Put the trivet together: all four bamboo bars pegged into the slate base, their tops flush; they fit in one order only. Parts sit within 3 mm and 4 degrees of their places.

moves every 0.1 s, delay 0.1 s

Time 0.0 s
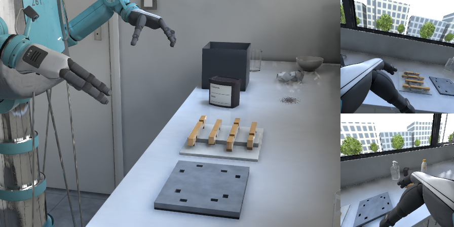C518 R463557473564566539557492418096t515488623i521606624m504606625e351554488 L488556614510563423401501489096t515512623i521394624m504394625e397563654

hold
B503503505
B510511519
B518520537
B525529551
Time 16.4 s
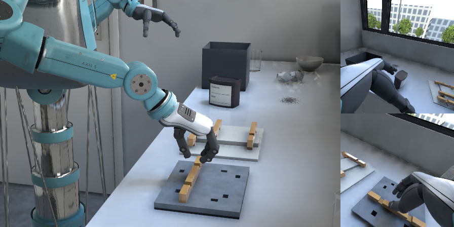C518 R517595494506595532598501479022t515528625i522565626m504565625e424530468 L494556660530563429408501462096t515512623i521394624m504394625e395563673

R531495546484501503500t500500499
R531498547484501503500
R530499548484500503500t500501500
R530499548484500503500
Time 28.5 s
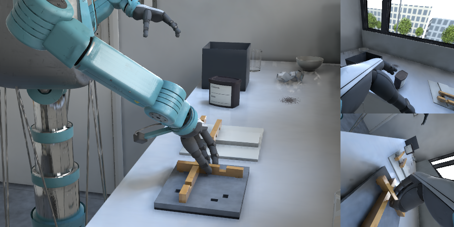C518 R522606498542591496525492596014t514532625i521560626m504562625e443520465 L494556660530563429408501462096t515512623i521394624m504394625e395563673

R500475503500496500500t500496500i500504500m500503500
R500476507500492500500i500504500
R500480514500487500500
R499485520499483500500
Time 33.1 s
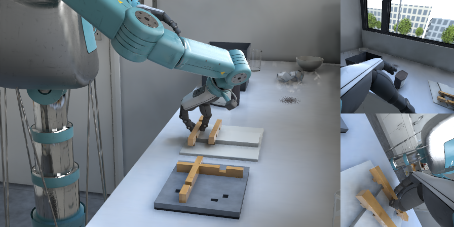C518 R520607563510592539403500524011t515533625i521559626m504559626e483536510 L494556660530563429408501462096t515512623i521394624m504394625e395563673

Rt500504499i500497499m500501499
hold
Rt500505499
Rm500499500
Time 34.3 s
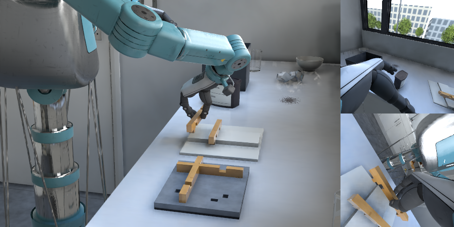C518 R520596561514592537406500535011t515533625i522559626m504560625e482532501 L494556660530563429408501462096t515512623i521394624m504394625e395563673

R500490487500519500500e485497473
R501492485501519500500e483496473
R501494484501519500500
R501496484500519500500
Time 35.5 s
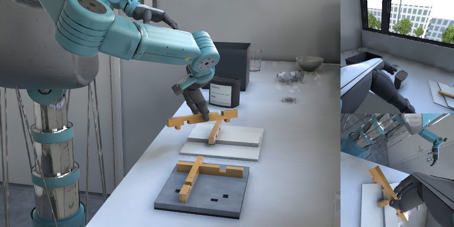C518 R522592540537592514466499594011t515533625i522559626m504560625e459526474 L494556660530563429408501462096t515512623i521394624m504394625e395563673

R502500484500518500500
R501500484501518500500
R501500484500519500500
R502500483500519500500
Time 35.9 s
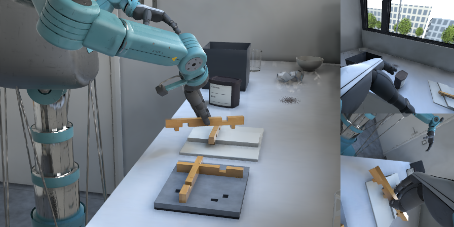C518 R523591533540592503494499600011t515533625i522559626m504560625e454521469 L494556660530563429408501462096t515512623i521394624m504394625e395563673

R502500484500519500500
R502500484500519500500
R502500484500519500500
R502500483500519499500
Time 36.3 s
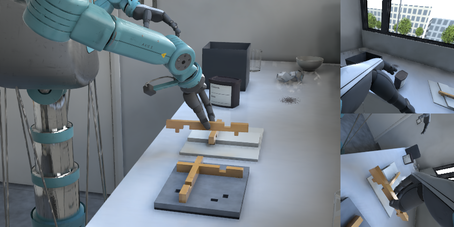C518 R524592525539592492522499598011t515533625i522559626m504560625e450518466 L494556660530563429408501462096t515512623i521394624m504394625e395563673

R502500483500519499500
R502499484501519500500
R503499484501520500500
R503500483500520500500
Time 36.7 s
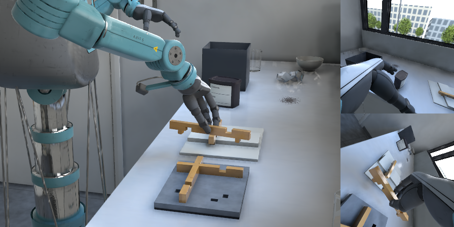C518 R524591517536592482549498587011t515533625i522559626m504560625e445517464 L494556660530563429408501462096t515512623i521394624m504394625e395563673

R503500483500519500500
R503500483500519500500
R502500483500520500500e495504500
R502500483500520500500
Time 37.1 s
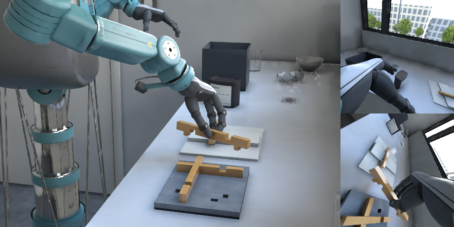C518 R525591510529592473572498570011t515533625i522559626m504560625e442519464 L494556660530563429408501462096t515512623i521394624m504394625e395563673

R503500483500519500500
R503500484500519500500
R503500484500519500500
R503500483500519500500
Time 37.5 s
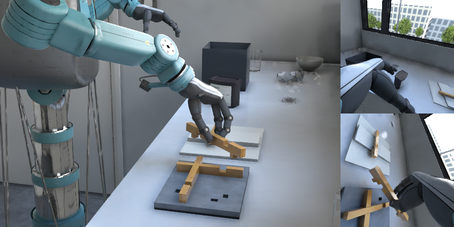C518 R526591502520592466589498546011t515533625i522559626m504560625e441522465 L494556660530563429408501462096t515512623i521394624m504394625e395563673

R503500483500519499500
R503500483499519499500
R503501483499519500500
R503501483500519500500
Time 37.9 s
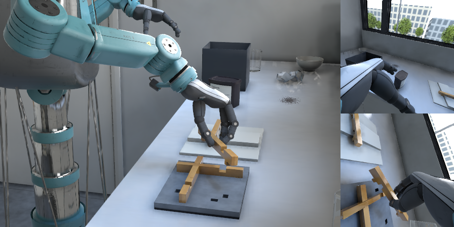C518 R527592494510592461598498519011t515533625i522559626m504560625e441527468 L494556660530563429408501462096t515512623i521394624m504394625e395563673

R503502483500519500500
R503503483500519500500
R503505485500518500500
R503507487499517500500
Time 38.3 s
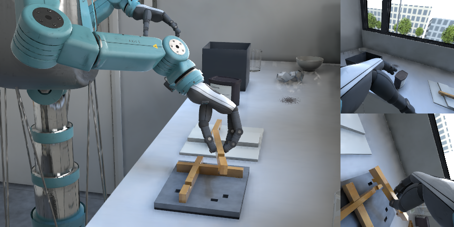C518 R527593487499592460600498491011t515533625i522559626m504560625e443532471 L494556660530563429408501462096t515512623i521394624m504394625e395563673

R502508491499514500500
R501509495500510500500
R500511498500506500500
R501511499
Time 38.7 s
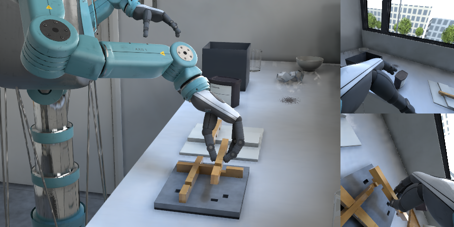C518 R528597484492592461597498475011t515533625i522559626m504560625e444538475 L494556660530563429408501462096t515512623i521394624m504394625e395563673

R500508500
R500504501
hold
hold
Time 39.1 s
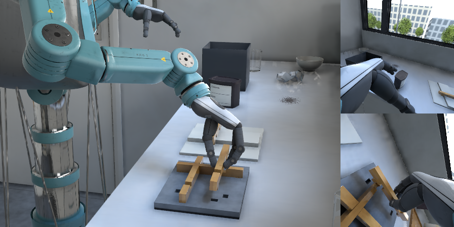C518 R528599484492592461597498475011t515533625i522559626m504560625e444539476 L494556660530563429408501462096t515512623i521394624m504394625e395563673

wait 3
R499505499499500498500
R499510499498501496500
R499510500499501497500
R500506500
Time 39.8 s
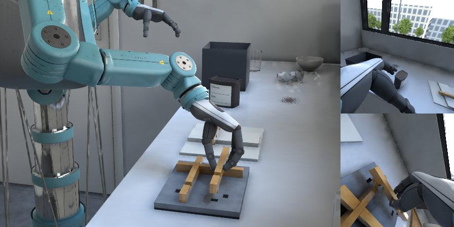C518 R528602484495591459596494474011t515533625i522559626m504560625e443540477 L494556660530563429408501462096t515512623i521394624m504394625e395563673

R500503501
R499501501
R499501501
R500501500
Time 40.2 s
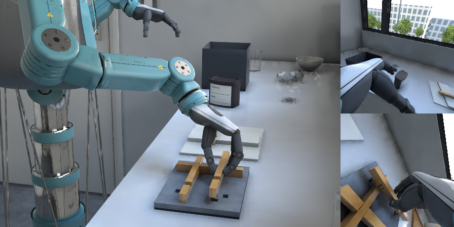C518 R528603484495591459596494474011t515533625i522559626m504560625e443541478 L494556660530563429408501462096t515512623i521394624m504394625e395563673

hold
hold
hold
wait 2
R500503499
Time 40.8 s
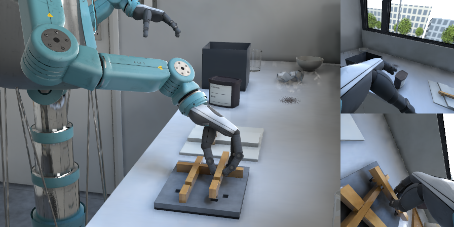C518 R528604484495591459596494474011t515533625i522559626m504560625e443541478 L494556660530563429408501462096t515512623i521394624m504394625e395563673

R500505499
R500505500
R501503500
hold
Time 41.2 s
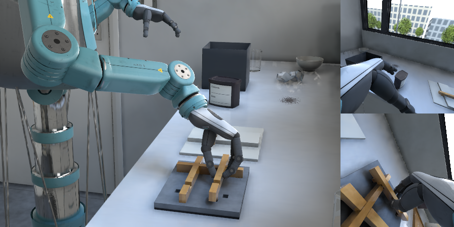C518 R528606484495591459596494474011t515533625i522559626m504560625e443542479 L494556660530563429408501462096t515512623i521394624m504394625e395563673

R500500501
hold
R499501501
R498501500
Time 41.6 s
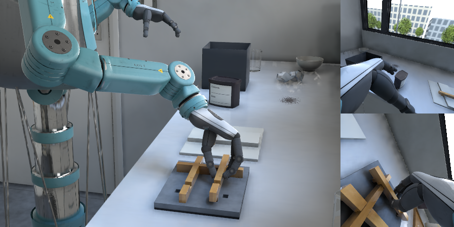C518 R528606484495591459596493474011t515533625i522559626m504560625e443542479 L494556660530563429408501462096t515512623i521394624m504394625e395563673

R499501499
hold
R501500500
hold
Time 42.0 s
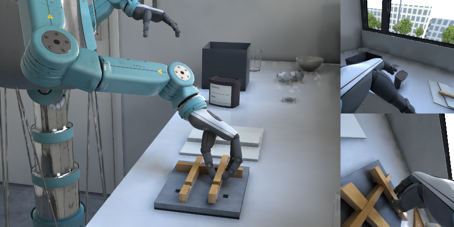C518 R528606484495591459596494474011t515533625i522559626m504560625e443542479 L494556660530563429408501462096t515512623i521394624m504394625e395563673

R500501500
hold
R500500500
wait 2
R500503500500500499500
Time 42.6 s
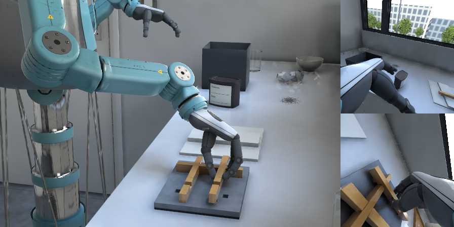C518 R528606484495591459596494474011t515533625i522559626m504560625e443542479 L494556660530563429408501462096t515512623i521394624m504394625e395563673

R499505500
R499505500
R500503500
R500502501
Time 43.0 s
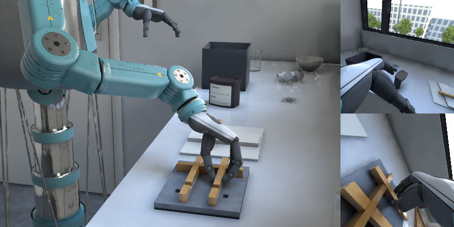C518 R527608484496591459596493474011t515533625i522559626m504560625e443543479 L494556660530563429408501462096t515512623i521394624m504394625e395563673

hold
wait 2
R500500499t501502500i500498500
R500499499t501500500i500500501m500499500
Rt500499500i500501500m500501500
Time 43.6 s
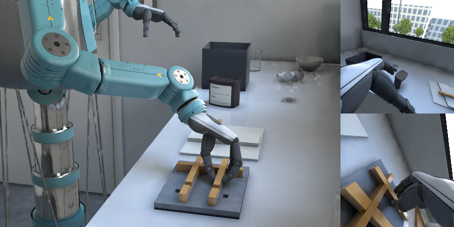C518 R527608484496591459596493474012t515533625i522559626m504560626e443543479 L494556660530563429408501462096t515512623i521394624m504394625e395563673

R500497500t500498500i500502500m500502500
R500488500t500498500i500503499m500503500
R500477502t500497500i500503500m500504500e502488491
R500470508504500499500t500497500i500505500
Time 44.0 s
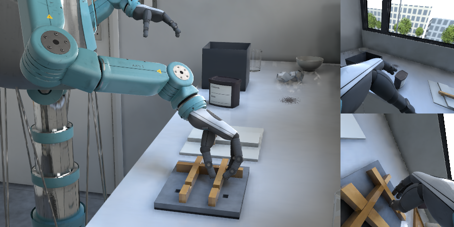C518 R527603485496591459596493474017t515530625i522562626m504563626e443540477 L494556660530563429408501462096t515512623i521394624m504394625e395563673

R501467517508500499500i500504500
R502475532512499498500
R503485544514499498500
R503494550516499498500
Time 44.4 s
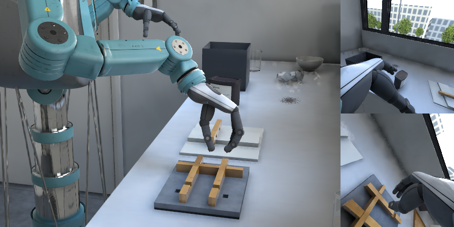C518 R528592498499597475596494474022t515528625i522565626m504565626e444539476 L494556660530563429408501462096t515512623i521394624m504394625e395563673

R503498551516499497500
R502500551516499497500
R502500550516499498500e505515517
R503500551516499498500e505515518
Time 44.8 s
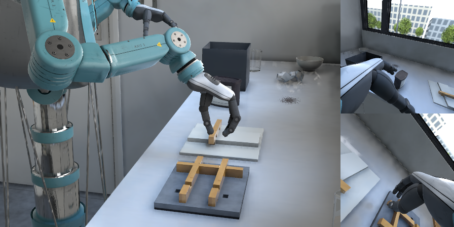C518 R530592521503600498597496474022t515528625i522565626m504565626e445546484 L494556660530563429408501462096t515512623i521394624m504394625e395563673

R503500551516499497500e504516521
R503501551516499497500e502517522
R503501550516499497500e502516524
R502502547515499498500e501515524
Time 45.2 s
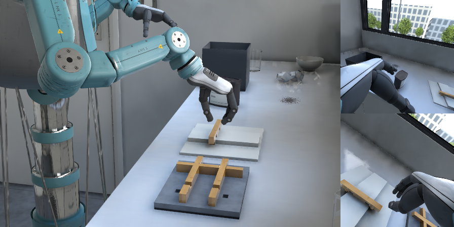C518 R531592544507597522597498475022t515528625i522565626m504565626e447553493 L494556660530563429408501462096t515512623i521394624m504394625e395563673

R502504544514499498500e500513523
R502507535511499498500e499511518
R501510523508500498500e497508513
R500512511505500499500
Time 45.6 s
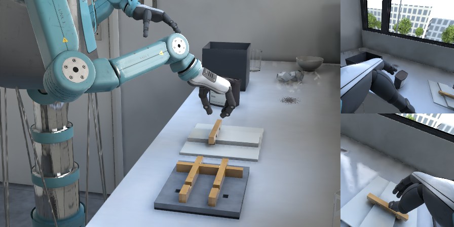C518 R532595560510592538597500476022t515528625i522565626m504565626e447558501 L494556660530563429408501462096t515512623i521394624m504394625e395563673

R500512503
R500508500
R500504500
hold
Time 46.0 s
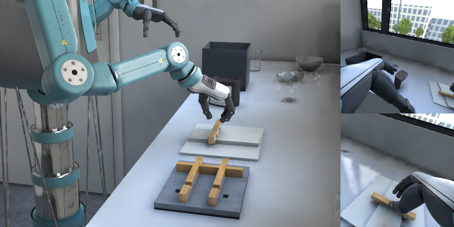C518 R532598561510591539597500476022t515528625i522565626m504565626e446559502 L494556660530563429408501462096t515512623i521394624m504394625e395563673

hold
hold
R500509500
R500518500
R500519500
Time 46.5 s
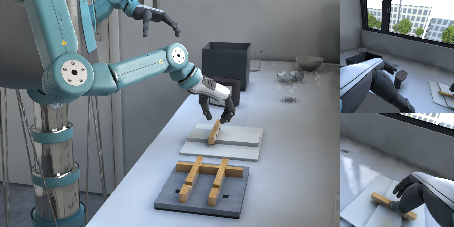C518 R532601561510591539597500476022t515528625i522565626m504565626e445559503 L494556660530563429408501462096t515512623i521394624m504394625e395563673

R500514500
R500508500
R500504501
hold
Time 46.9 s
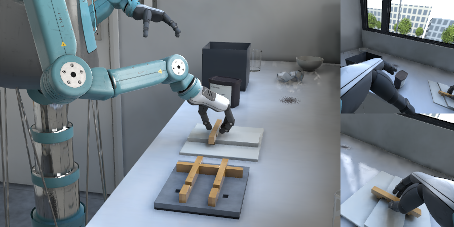C518 R532606561510591539597500476022t515528625i522565626m504565626e444560504 L494556660530563429408501462096t515512623i521394624m504394625e395563673

hold
hold
Rt500507500i499493500m500494500
hold
Rt500507500i500493500m500494500
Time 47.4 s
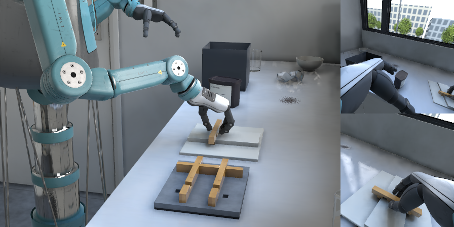C518 R532606561510591539597500476013t515532625i521561626m504561626e444560505 L494556660530563429408501462096t515512623i521394624m504394625e395563673

Rt500506499i500492499m500494499
Rt500504499i500496499m500499499
hold
hold
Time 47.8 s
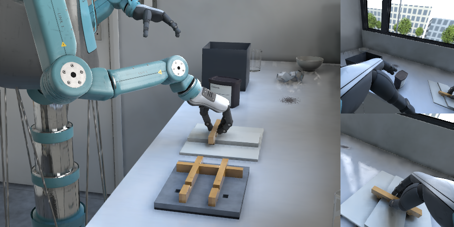C518 R532606561510591539597500476011t515533625i521558626m504559626e444560505 L494556660530563429408501462096t515512623i521394624m504394625e395563673

Ri500498499
hold
hold
R500489500
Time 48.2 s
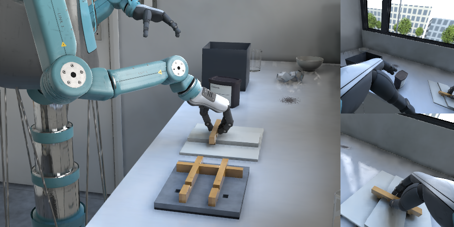C518 R532606561510591539597500476011t515533625i521559626m504560625e444560505 L494556660530563429408501462096t515512623i521394624m504394625e395563673

R500477499
R499471496500504500500
R498471490500509500500
R496477480500514500500
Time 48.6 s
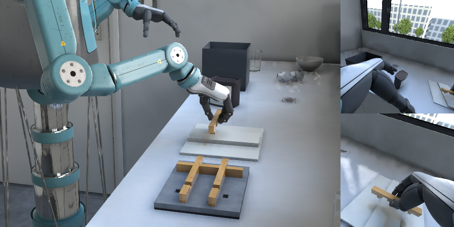C518 R532595559512591539595500470011t515533625i521559626m504560625e444559503 L494556660530563429408501462096t515512623i521394624m504394625e395563673

R495483470500517500500e488499493
R493491464500519500500e485499492
R493496462500519500500
R493500462500519501500
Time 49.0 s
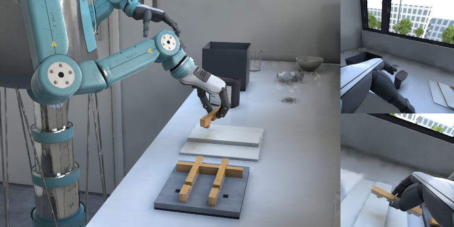C518 R530590544522591534584500445011t515533625i521559626m504560625e438559500 L494556660530563429408501462096t515512623i521394624m504394625e395563673

R493500462500519501500t502504499
R493500462500519500500
R493500462500519500500
R493501463500520500500e490500498
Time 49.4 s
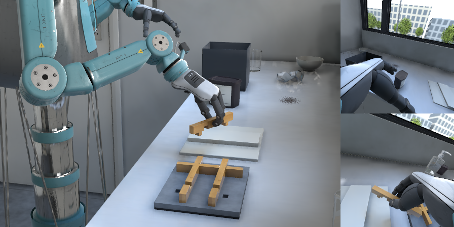C518 R527590527531591527565501424011t515534625i521559626m504560625e431560500 L494556660530563429408501462096t515512623i521394624m504394625e395563673

R493500463500520500500
R494500462499519500500
R493500462499519501500
R493500462500519500500
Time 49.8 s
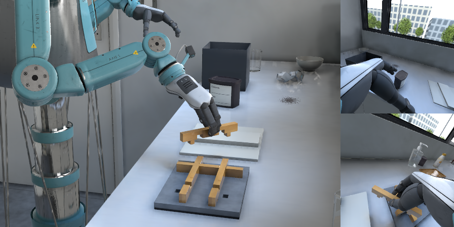C518 R524590510537591517540501408011t516534625i521559626m504560625e428560500 L494556660530563429408501462096t515512623i521394624m504394625e395563673

R494500462500519500500
R494501462500519500500e501500500
R494500463500519500500e503500499
R494500462499520500500e505500500
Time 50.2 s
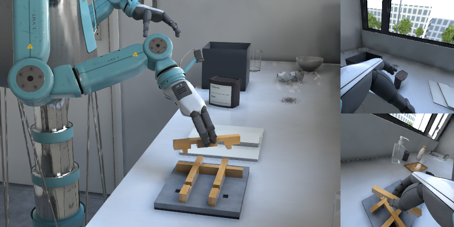C518 R521591494541591507513502401011t516534625i521559626m504560625e428560500 L494556660530563429408501462096t515512623i521394624m504394625e395563673

R494500463500520500500
R494503464500518500500t500504499
R495506467500517501500
R496510476500514501500
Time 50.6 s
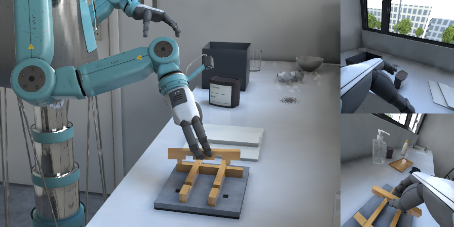C518 R518592477541591496485502401011t515534625i521559626m504560625e431561501 L494556660530563429408501462096t515512623i521394624m504394625e395563673

R498513486500511500500
R499514493
R500512498
R500508500499500500500
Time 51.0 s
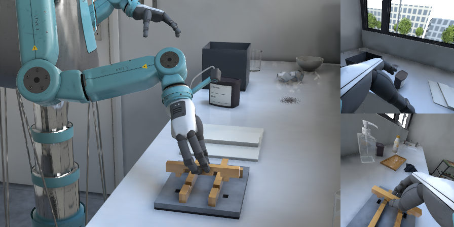C518 R518597473540591492475502403011t515534625i521559626m504560625e432561503 L494556660530563429408501462096t515512623i521394624m504394625e395563673

R500504500
hold
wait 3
R500500501
hold
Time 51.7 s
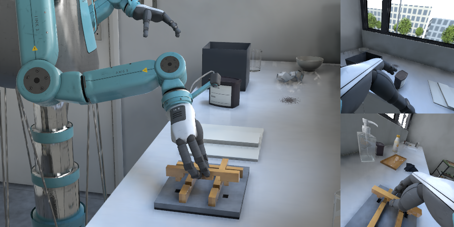C518 R518598473540591491475501403011t515534625i521559626m504560625e432562503 L494556660530563429408501462096t515512623i521394624m504394625e395563673

hold
hold
R499506501500500501500
R499511501500500502500
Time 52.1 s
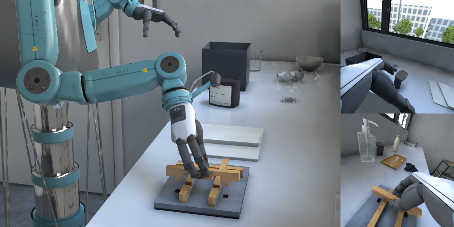C518 R518599474539591491475501403011t515534625i521559626m504560625e432562504 L494556660530563429408501462096t515512623i521394624m504394625e395563673

R500510501
R501506501
R500502500e500499497
R499501499
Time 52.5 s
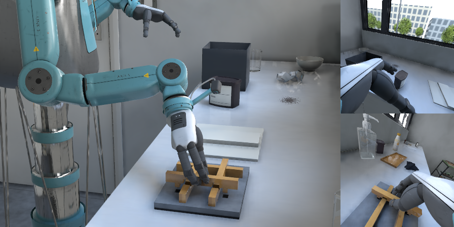C518 R518603474538592491475501403011t515534625i521559626m504560625e432562504 L494556660530563429408501462096t515512623i521394624m504394625e395563673

hold
R500501500
hold
R500501501
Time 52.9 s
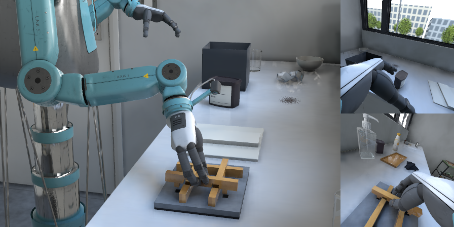C518 R518603474538592491475501403011t515534625i521559626m504560625e432562503 L494556660530563429408501462096t515512623i521394624m504394625e395563673

hold
hold
hold
R500499500499500498500
R499497500498500496500
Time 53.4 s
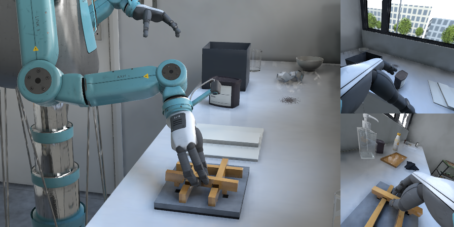C518 R518603474539592491475501403011t515534625i522559626m504560625e432562504 L494556660530563429408501462096t515512623i521394624m504394625e395563673

hold
hold
R501501500
R501502501
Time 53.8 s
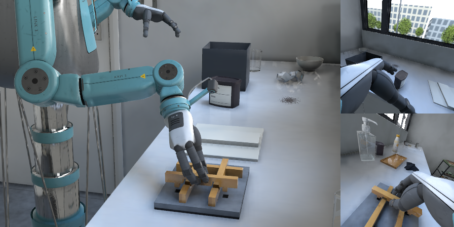C518 R517602474542590489475500403011t515534625i522559626m504560625e431562504 L494556660530563429408501462096t515512623i521394624m504394625e395563673

hold
R499501500
hold
R499500498
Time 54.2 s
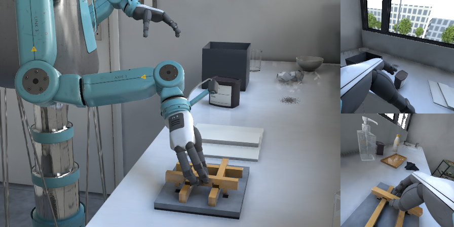C518 R517603474542590489475500403011t515534625i522559626m504560625e430562504 L494556660530563429408501462096t515512623i521394624m504394625e395563673

R500500498
R501501499
hold
R500501501
